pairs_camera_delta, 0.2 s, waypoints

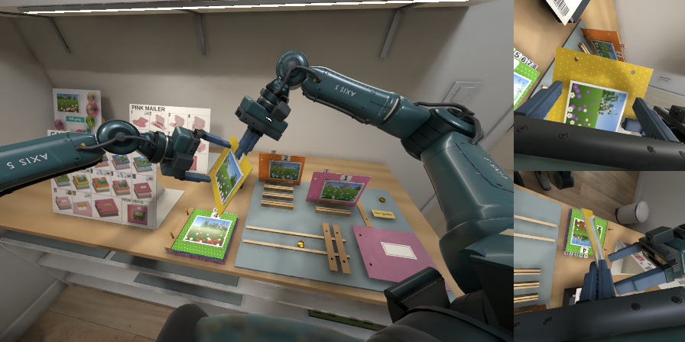R -39 -43 423, -54 77 34, -78 -30 -56, 1. L -112 -24 464, 71 18 68, 53 -77 -35, 108. Base. Camera 511, 0 -80 -61

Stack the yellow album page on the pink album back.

R: position x=+0 y=+0 z=+0 rotation rx=+0.0 ry=+0.0 rz=+0.0 grip=-1 | L: position x=+10 y=+3 z=+8 rotation rx=+0.0 ry=+0.5 rz=-0.2
